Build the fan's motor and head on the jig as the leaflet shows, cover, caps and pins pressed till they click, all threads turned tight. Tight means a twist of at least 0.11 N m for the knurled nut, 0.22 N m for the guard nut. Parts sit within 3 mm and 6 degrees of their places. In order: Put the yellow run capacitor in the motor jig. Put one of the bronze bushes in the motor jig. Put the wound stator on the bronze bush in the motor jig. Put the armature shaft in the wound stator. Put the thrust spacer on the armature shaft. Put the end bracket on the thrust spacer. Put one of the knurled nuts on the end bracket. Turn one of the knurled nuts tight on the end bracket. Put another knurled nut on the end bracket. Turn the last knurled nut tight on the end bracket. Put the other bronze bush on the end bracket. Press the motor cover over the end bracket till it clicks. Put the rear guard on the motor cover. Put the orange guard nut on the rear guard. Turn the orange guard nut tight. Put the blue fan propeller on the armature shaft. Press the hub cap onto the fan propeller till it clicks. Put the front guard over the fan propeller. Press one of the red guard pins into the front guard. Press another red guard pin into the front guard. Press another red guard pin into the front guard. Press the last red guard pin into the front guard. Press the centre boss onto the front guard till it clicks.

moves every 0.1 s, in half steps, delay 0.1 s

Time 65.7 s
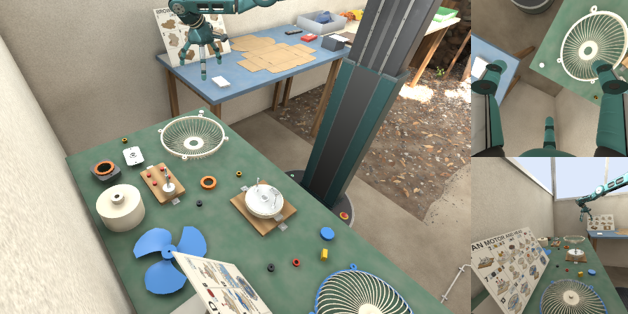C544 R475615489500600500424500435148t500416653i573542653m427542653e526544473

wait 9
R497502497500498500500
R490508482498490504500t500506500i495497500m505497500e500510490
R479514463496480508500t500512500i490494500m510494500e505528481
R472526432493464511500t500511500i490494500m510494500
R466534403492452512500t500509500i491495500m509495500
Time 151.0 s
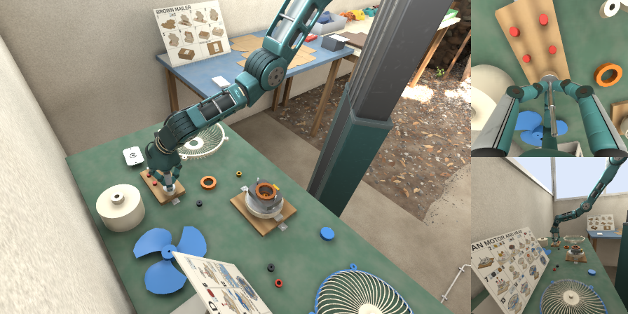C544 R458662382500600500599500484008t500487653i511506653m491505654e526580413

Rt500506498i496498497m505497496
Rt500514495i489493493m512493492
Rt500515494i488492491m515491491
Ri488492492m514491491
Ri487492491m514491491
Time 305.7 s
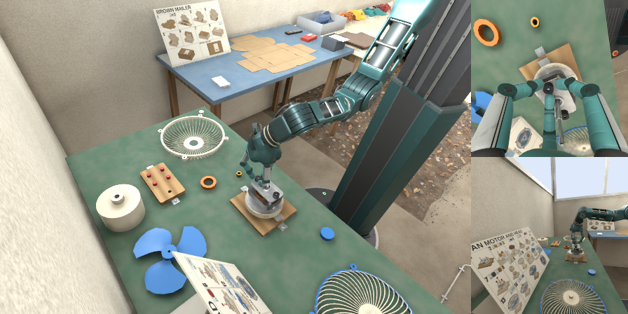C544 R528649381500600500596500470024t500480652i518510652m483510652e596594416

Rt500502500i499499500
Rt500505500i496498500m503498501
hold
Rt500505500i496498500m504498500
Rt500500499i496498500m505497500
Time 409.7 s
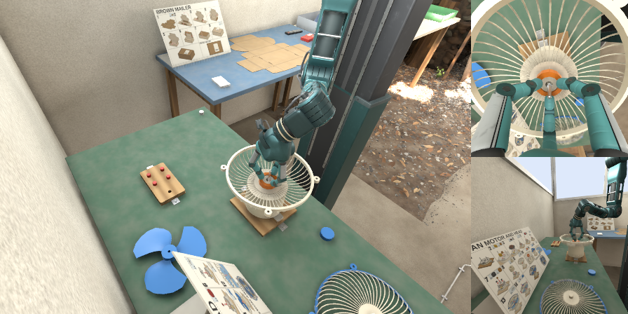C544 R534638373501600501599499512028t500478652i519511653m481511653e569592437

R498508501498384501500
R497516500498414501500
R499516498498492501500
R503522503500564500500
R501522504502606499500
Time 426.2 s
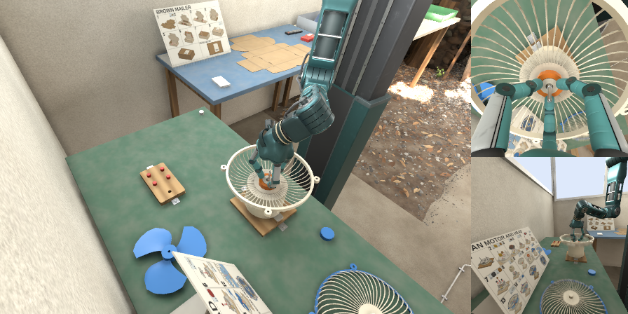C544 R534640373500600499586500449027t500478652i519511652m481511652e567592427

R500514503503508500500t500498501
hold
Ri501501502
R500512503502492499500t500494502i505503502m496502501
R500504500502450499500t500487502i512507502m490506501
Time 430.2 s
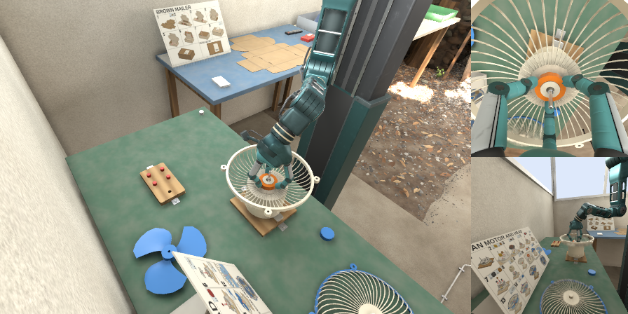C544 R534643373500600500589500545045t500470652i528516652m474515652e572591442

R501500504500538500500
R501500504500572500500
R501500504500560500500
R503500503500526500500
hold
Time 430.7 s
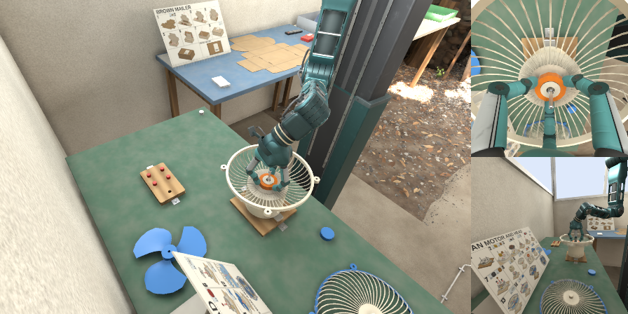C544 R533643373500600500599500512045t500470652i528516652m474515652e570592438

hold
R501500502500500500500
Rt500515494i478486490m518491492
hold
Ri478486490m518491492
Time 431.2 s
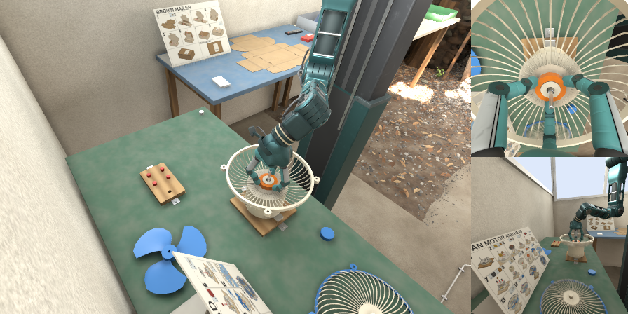C544 R533643373500600500599500513045t500470652i528516652m474515652e570592438

R500500500500500500500i478486490m518491492
Ri478486490m518491492
Ri478486490m518492492
Ri478486490m518492492
Rt500514495i479486491m517492493
Rt500507498i490493497m509496497
Rt500499500i500500501m500500501
Ri501500500m499500500
Rt500498500i501501500m499501500
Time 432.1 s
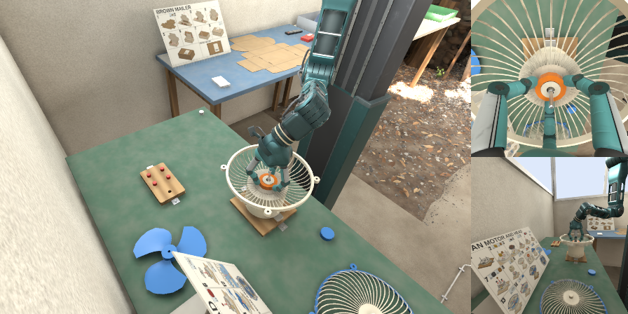C544 R533643372500600500599500514048t500468652i530517653m473516652e570592438

Ri501501499m498501499
Rt500497500i502501500m497502500
Rt500491500i506504499m493504500
Rt500492500i505503500m493504501
hold
hold
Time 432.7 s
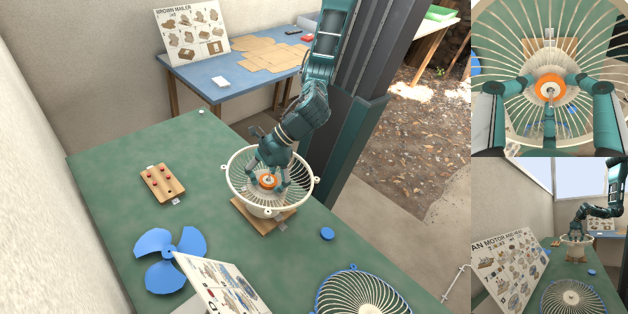C544 R533643373500600500599500513063t500460652i535520652m466519652e570592438

R497484500499504498500
R496462498
R477442485500500500500
R449434467500496500500
R421442449500492500500
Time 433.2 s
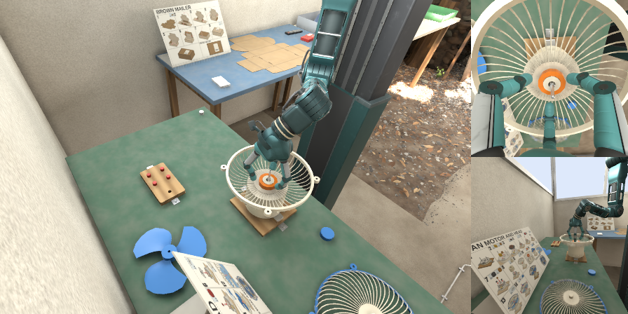C544 R529633369500600499599500513065t500459652i536521653m465520653e568592432

R405462439502490499500
R397486435500488500500
R395502434500488500500
R397510435500488503500
R397512435500490503500
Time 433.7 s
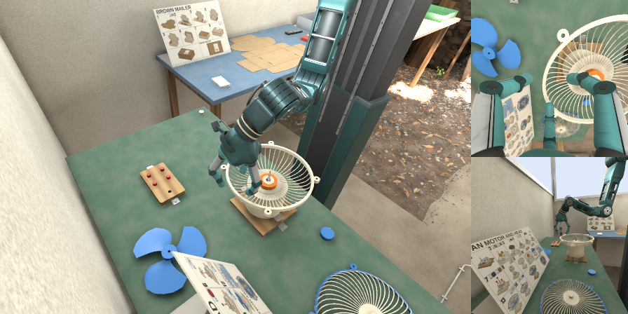C544 R506629355502600500598499521065t500459652i536521653m465520653e554589410

R397514432498490501500
R398516431498488501500
R398516434498488501500
R402516436498490501500
R418514446498492501500
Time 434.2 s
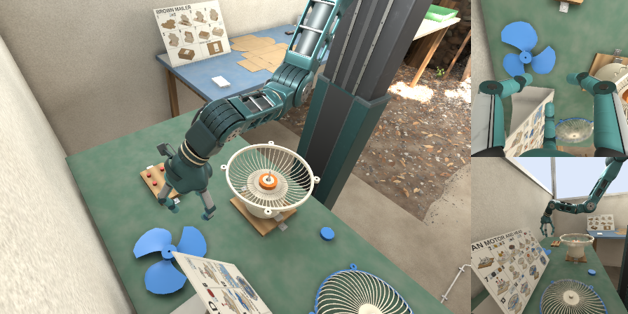C544 R479632337501600500595498531065t500459652i536521653m465520653e535576392

R440512459497492503500
R465508477
R487504490
hold
hold
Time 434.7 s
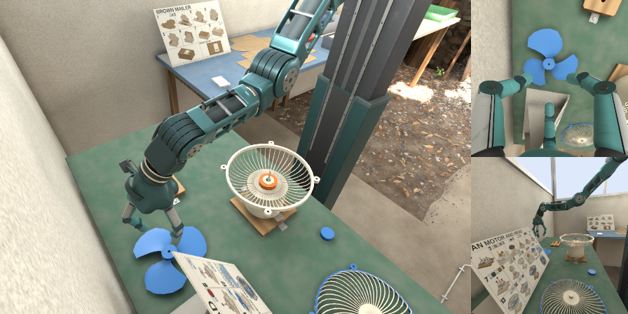C544 R467634330501600499594499535065t500459652i536521653m465520653e527568385

hold
hold
R502502499
R502508499e500508497
R501522502e499522498
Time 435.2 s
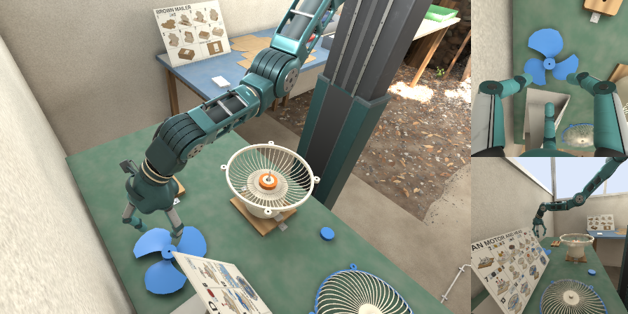C544 R468635330500600499594500535065t500459652i536521653m465520653e528569385

R501536502e499534498
R500548500e499538498
R499550498e497540497
R499548498e499542498
R500542500e499542498
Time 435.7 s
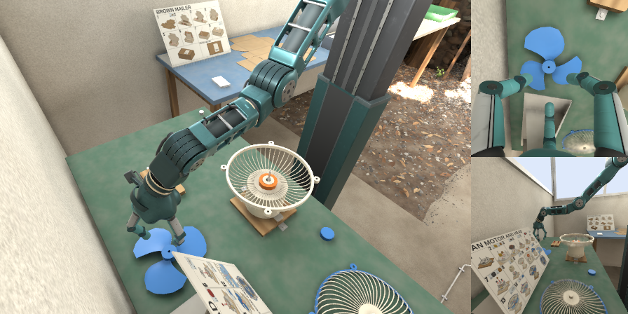C544 R468645330501600499594500535065t500459652i536521653m465520653e527578385

R501538502e500542500
R500538500e500540500
R500540500e499540498
R500540500e499540498
R500538500e500540500
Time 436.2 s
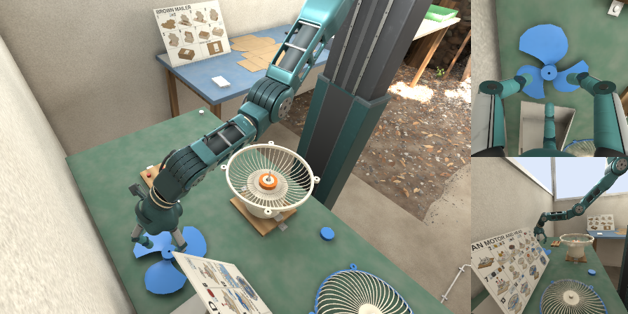C544 R468656330501600499594500535065t500459652i536521653m465520653e527589385

R500540500e500540500
R500538500e500540500
R500532500e500542500
R500522500e501538502
hold
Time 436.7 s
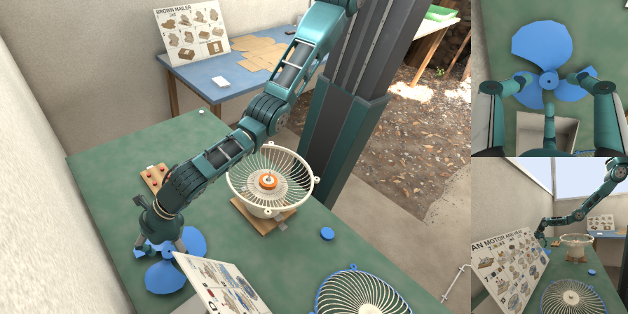C544 R468665330501600499594500535065t500459652i536521653m465520653e528599385

hold
hold
hold
hold
R498500501503500500500
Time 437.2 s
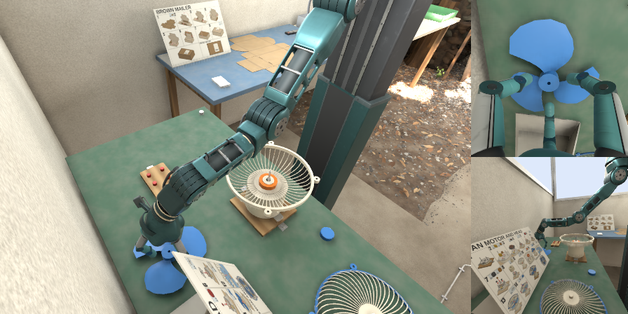C544 R468666330500600499594500535065t500459652i536521653m465520653e528600385

R497500503
R497498503501502502500
hold
R500500500500500500500
hold
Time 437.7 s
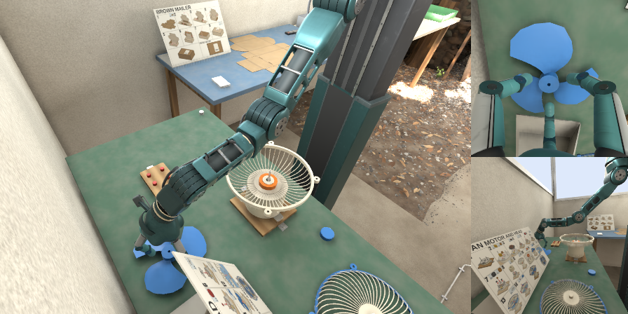C544 R467666330500600500594500534065t500459652i536521653m465520653e527599385

hold
hold
R500518500t500504500i495497500m504497500
R502534499
R502536499t500504500m505497500
R500524500t500504500i495497500m504497500
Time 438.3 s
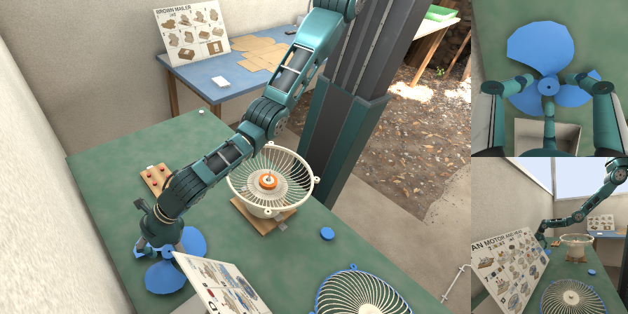C544 R467670330500600500594500535057t500462652i532518653m468518653e526598384

R500512500t500504500i495497500m504497500
Rt500504500m504497500
R500500500t500504500i495497500m504497500
Rt500504500i495497500m504497500
Rt500504500m504497500
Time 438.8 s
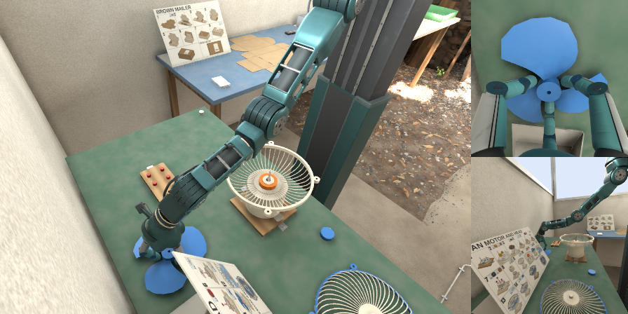C544 R467672330500600500594500535044t500468652i525515653m474515653e526597384

Rt500504500i495497500m504497500
Rt500504500i495497500m504497500
Rt500504500i495497500m505497500
Rt500501500i498499499m502499499
Rt500504499i493496497m507496497
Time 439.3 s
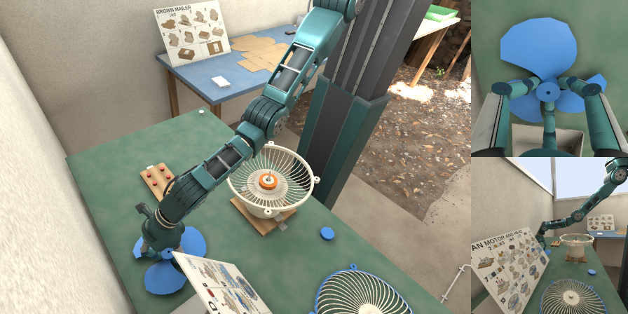C544 R467672330500600500594500535035t500472653i521512653m478513653e526597384

Rt500509497i488493494m512493494
R500496500t500511496i486492493m514492493
R500488500
R500466500
R503440500
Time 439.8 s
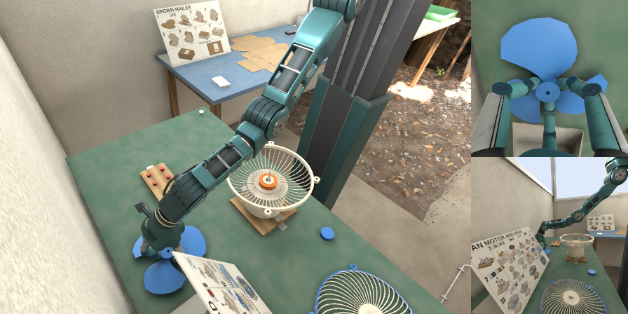C544 R467669330500600500594500535032t500473652i520511652m480512652e527598384

R508410504t500510496
R518386509
R531376516
R542376520502498499500
R552382525
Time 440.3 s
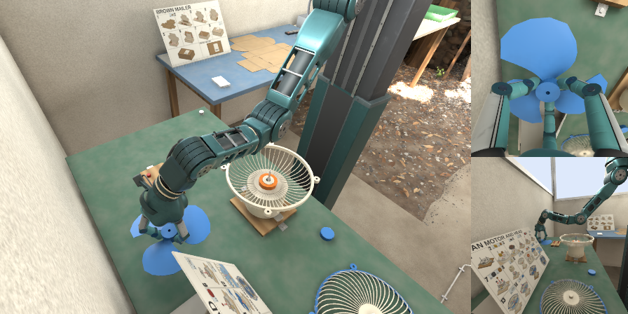C544 R473642333500600500594501535032t500473652i520511652m480512652e531603387

R553380526502498499500
R556382526502498499500
R556384526
R560390525502498499500
R566404523502496499500
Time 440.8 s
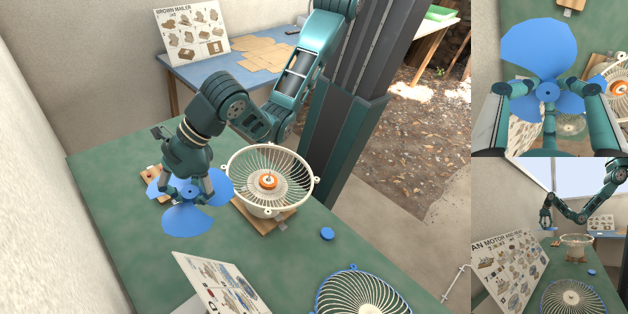C544 R488612340499600500593501537032t500473652i520511652m480512652e532601384

R571454514502496499500
R572508502502494499500
R566562492503494497500
R555590485502494499500
R541588487502496499500t500511496i488492494m512492495
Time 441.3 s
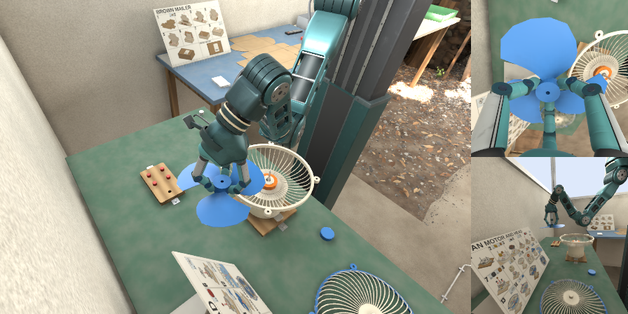C544 R505616340500600501591500541032t500473652i520511652m480512652e543607386

R526566491499496498500
R512534495
Ri488492494m512492494
R499500498500500500500i488491494m512492494
hold
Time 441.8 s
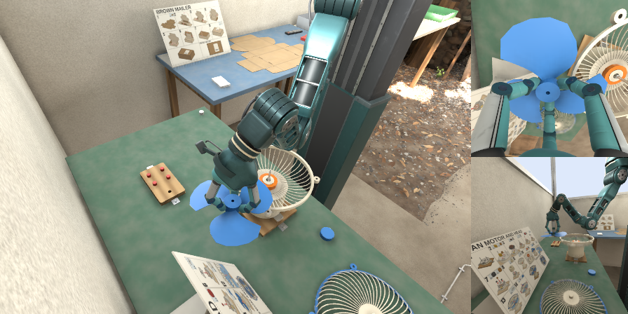C544 R508625339500600500590500543032t500473652i520511652m480512652e547611390

Ri488491494m512492495
Ri488491494m512492495 B499500500
Ri488491494m512492495 B492500496
Ri488491494m512492494 B479500489
Ri488491494m512492494 B463501482
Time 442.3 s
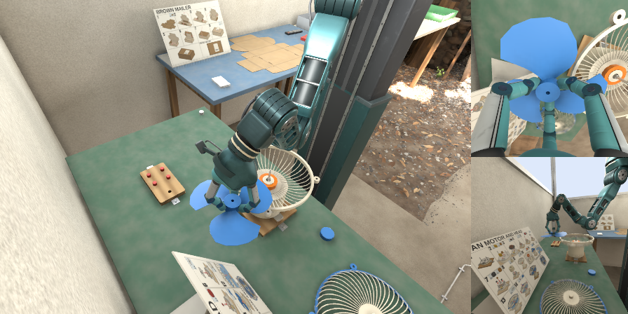C544 R509626343501600501591499541032t500473652i520511652m480512652e549611392

Ri488491494m512492494 B450501477
Ri488491494m512492494 B442501473
Ri488491494m512492494 B439501471
Ri488491494m512492494 B441501471
Ri488491494m511492494 B448501474
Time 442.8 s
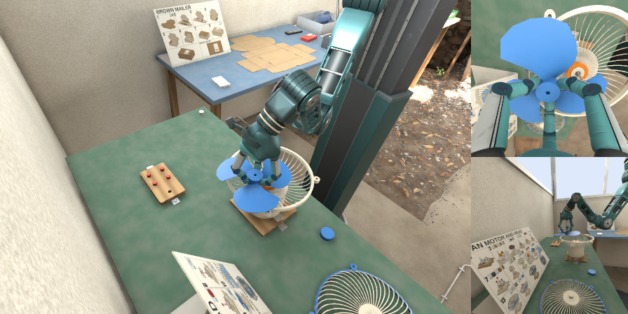C544 R526625364500600500595500532032t500473652i520511652m480512652e569611410

R496502498i488491494m511492494 B459501479
Ri488491494m511492494 B473500485
R496502498i488491494m511491494 B488500494
Rt500511495i488491494m511491494
R493504495i488491494m511491494
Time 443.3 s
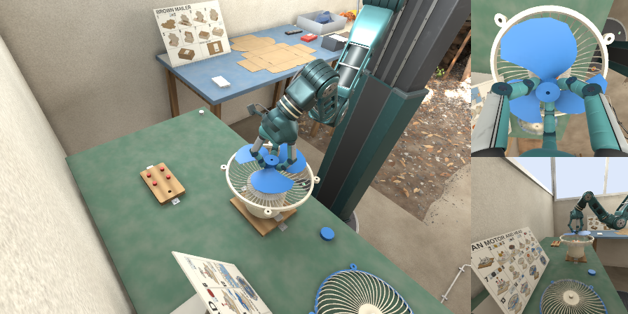C544 R533625373500600500596500528032t500473652i520511652m480512652e579611417

Ri488491494m511491495
Ri488491494m511491495
Ri488491494m511491495
Ri488491494m511491494
Ri488491494m511491494
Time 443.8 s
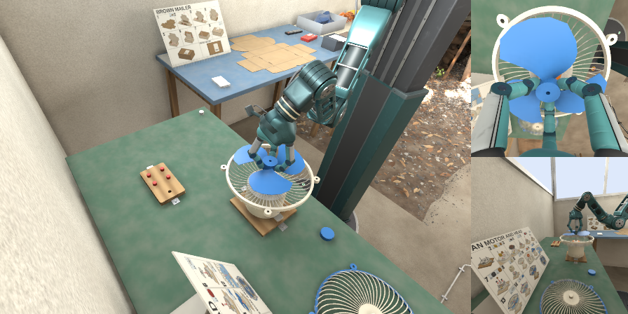C544 R533625373500600500596500528032t500473652i520511652m479512652e579611417

Ri488491494m511491494
Ri488491494m511491495
Ri488491494m511491495
R505500503500502500500i488491494m511491495
R512502505500504500500i488491494m511491494
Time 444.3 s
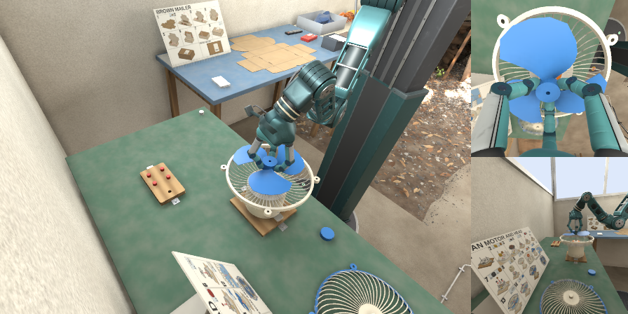C544 R533625373500600500596500528032t500473652i520511652m479512652e579611417

R514504507498504501500i489491494m511491494
Ri489491494m511491494
Ri489491494m511491495
Ri489490494m511491495
Ri489490494m511491495
Ri489490494m511491494
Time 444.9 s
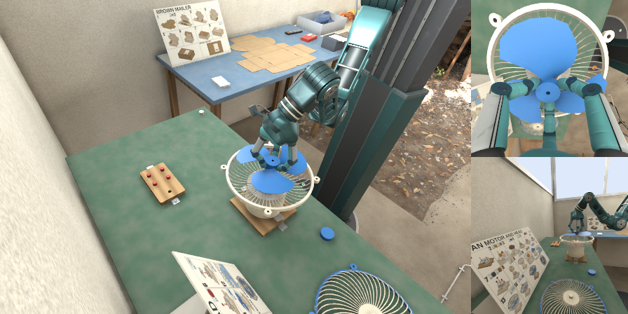C544 R534626373500600500597500526032t500473652i520511652m479512652e580612418

Ri489490494m511491494
Ri489490494m511491494
Ri489490494m511491495
R500502500i489490494m511491495
R500506500i489490494m511491495
R500510500502500499500i489490494m511491494
R500510500i489490494m511491494
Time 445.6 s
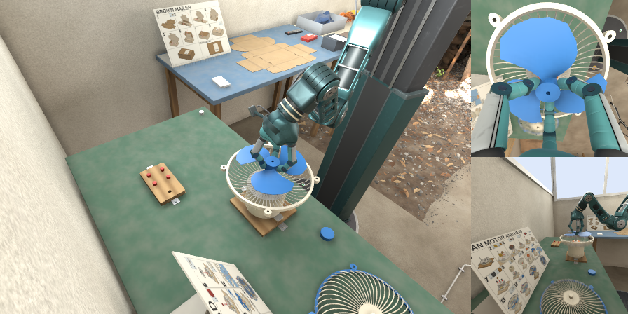C544 R534627373500600500597500526032t500473652i520511652m479512652e580612419

R500510500i489490494m511491494
R500510500i489490494m511491495
R500510500i489490494m511491495
R500510500i489490494m511491495
R500510500i489490494m511491494
